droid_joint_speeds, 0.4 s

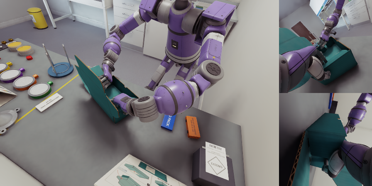R joints 63 44 -54 104 10 -17 -26, 618 -103 855, 92 -5 -38, 10 99 13, 0, tips 17 37 106, 19 51 108, 6 45 63, -10 43 56. L joints 103 29 -74 50 123 -73 -86, 614 102 864, 4 -23 -97, 9 97 -22, 32, tips 16 -28 123, 21 -74 125, 4 -75 124, -13 -81 122. Torso joints 378. Base. Camera 844 378 1378, -53 -42 -74, -68 73 8

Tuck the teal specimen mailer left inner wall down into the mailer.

[0.11, 0.05, -0.12, 0.01, 0.16, -0.07, 0.01, 1.00, 0.000, -0.001, 0.002, 0.000, -0.002, -0.003, 0.000, 0.000, 0.000, 0.000, 0.000, 0.000, 0.08, -0.03, -0.19, 0.14, -0.31, 0.11, 0.27, 0.68, -0.008, 0.051, 0.020, 0.001, -0.027, 0.008, 0.000, -0.008, 0.004, 0.000, 0.001, 0.000, 0.000, 0.000, 0.000, 0.000]
